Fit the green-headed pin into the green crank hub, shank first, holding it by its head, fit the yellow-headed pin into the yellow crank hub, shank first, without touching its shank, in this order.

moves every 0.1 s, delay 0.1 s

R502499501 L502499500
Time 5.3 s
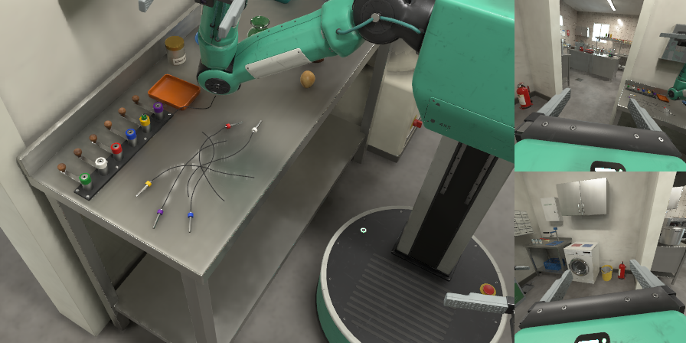C551 R473613408470508405405485529110e481698483 L560660312402507518519503598110e674720332

hold
L501496501
Re504502498 L501494501e499495500
R501500500e507502497 L501491501e500492501
Re510503497 L502489500e500489501
Re511503497 L502488500e500488501
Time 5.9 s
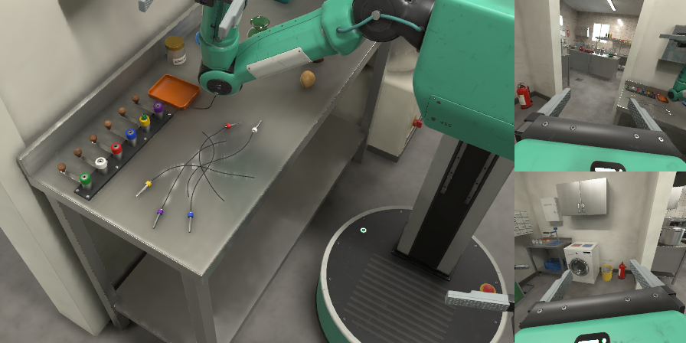C551 R473613408470508405405485529110e482698483 L560658312402507518519503598110e674718332

Re512502497 L502485500e500486500
Re514502497 L501483501e499484500
Re517502496 L501481501e499482500
Re519501496 L501480501e500481501
Re521501497 L502479500e500480500
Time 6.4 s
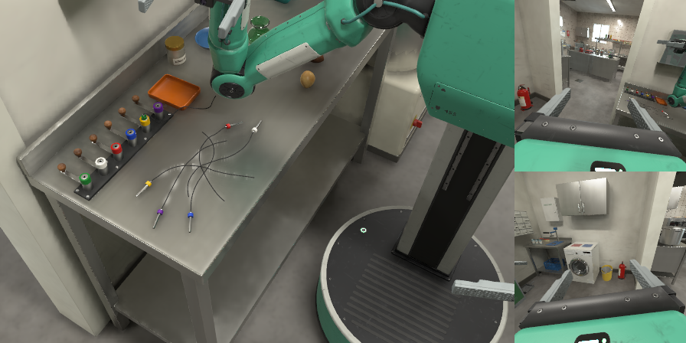C551 R473613408470507405405485529110e489699481 L560650313402507518519503598110e674710332

Re522500497 L502478500e500479500
Re523499497 L502478500e500478500
Re524498498 L501477501e499478500
Re524497499 L501477501e499478499
Re524496498 L501477501e499479499
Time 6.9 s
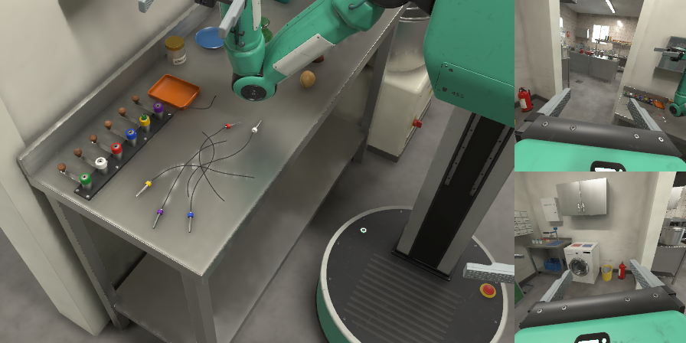C551 R473613408470507405405485529110e501699479 L560639312402507518519503598110e674698332

Re524495498 L502477501e499479499
Re524494499 L502478501e499479500
R502499500e524493499 L502479500e500480500
Re524493499 L501481500e500480501
Re524492499 L501482500e500481502
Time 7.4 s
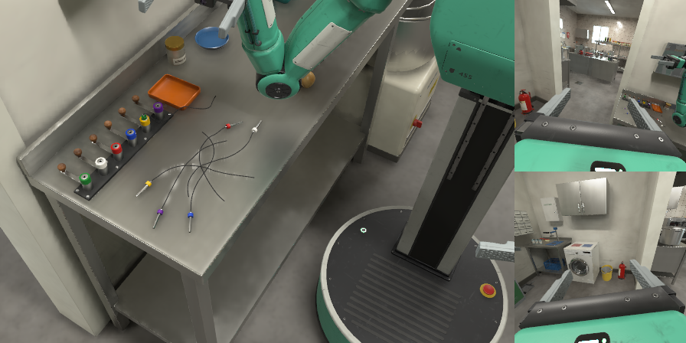C551 R473613408470507405405485529110e514697479 L560627313402507518519503598110e674687332

Re520492499 L501484501e500484501
R501499501e516493499 L501486501e500487501
Re512494499 L501489501e500489500
Re508495500 L501490501e499491500
L502493501e499494500
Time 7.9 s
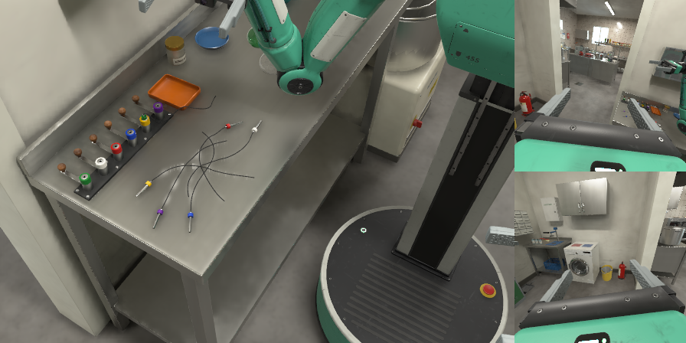C551 R473613408470507405405485529110e526693479 L560619312402507518519503598110e674678332

R501498501 L502495501e499496500
hold
hold
R497510508502503498495
R491522515503507496487
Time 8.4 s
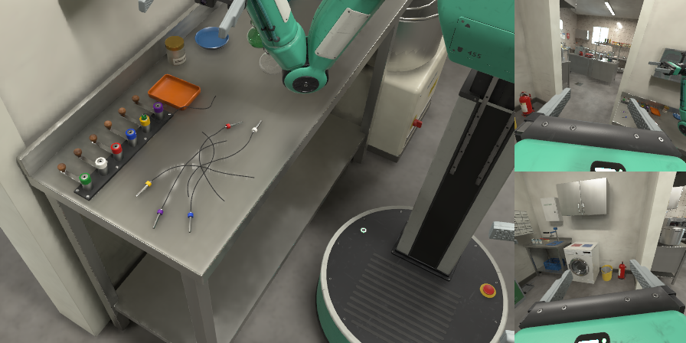C551 R473613408470507405405485529110e527692479 L560618312402507518519503598110e674678333

R487532522504510494500
R484538527505512493491
R482541529505513492500
R482542529505513492492
R482542529505513492500e531504502 L500499500
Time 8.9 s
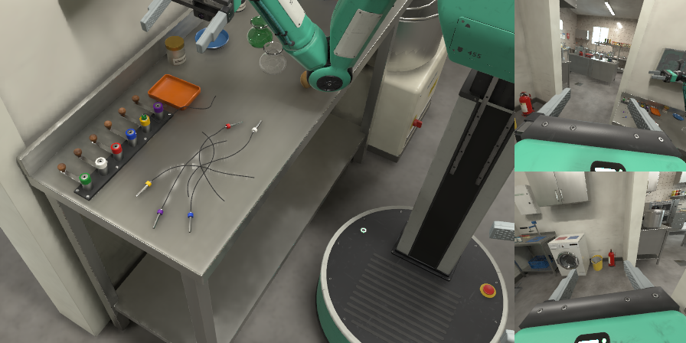C551 R466630419455518413411492545088e543695484 L560618313402507518519503598110e674678333

R482543529506513492491e528503500
R483543529506512492500e524502500
R483543530505512492492
R483542530505513492500
R483542530506513493491
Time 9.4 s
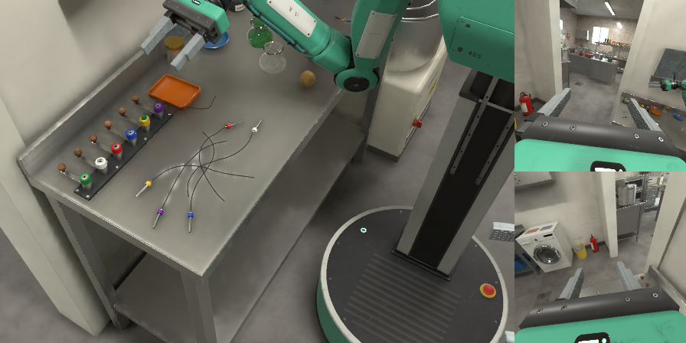C551 R456654434440534427423499563063e558697484 L560618312402507518519503598110e674677332

R483542530505513493500
R483543530505513492492
R484543530505513492500e506502493
R484542530505512492491e503502491
R484542530505512492500
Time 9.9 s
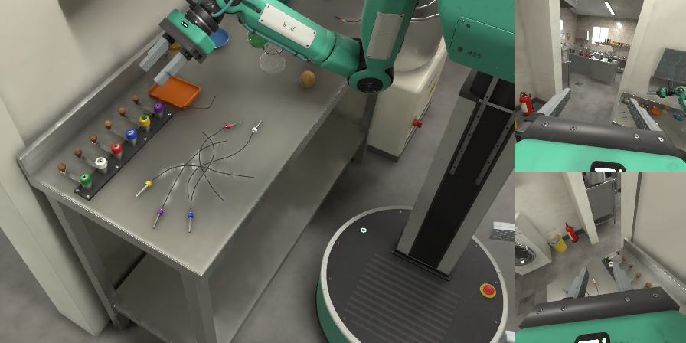C551 R446677450431549446440502580046e565697483 L560618312402507518519503598110e674678332

R484542530505513493490
R485543529505513493500
R486542527505511493500
R488541520504509494500e495503489
R490538513503507496500
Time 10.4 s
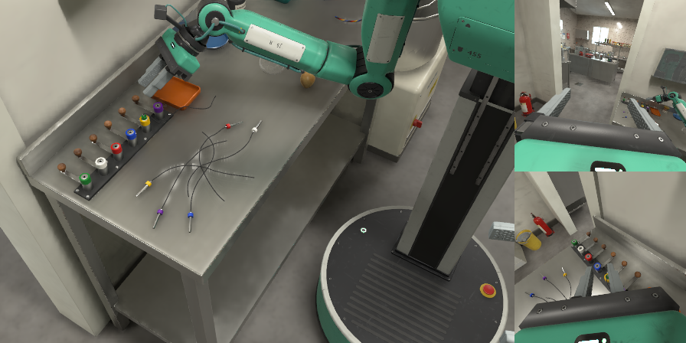C551 R437700465429562467458501591027e564698480 L560618312402507518519503598110e674677332

R494530505502505497500
R497521501
R500510500
R501502501500501500500
hold
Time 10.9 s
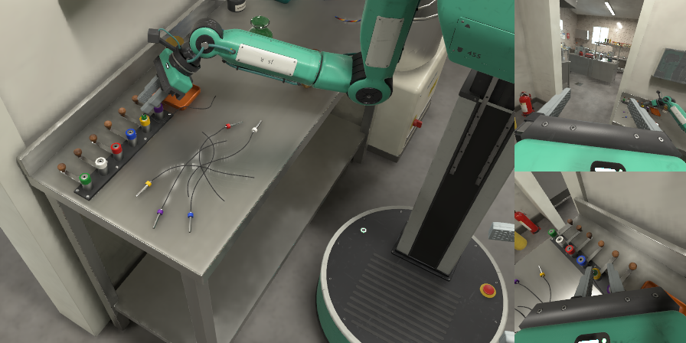C551 R434715468430566474465500594027e563699476 L560618312402507518519503598110e674678332

hold
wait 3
R501498501
hold
hold
hold
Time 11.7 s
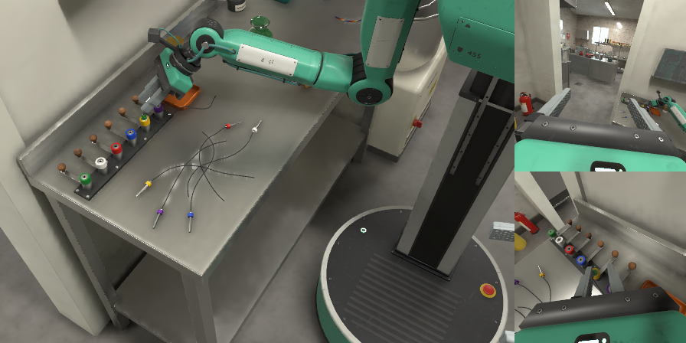C551 R434715468430566474466500594027e563699476 L560618312402507518519503598110e674678332

R499500493
R498501487
R498505489
R499508495
R500509499
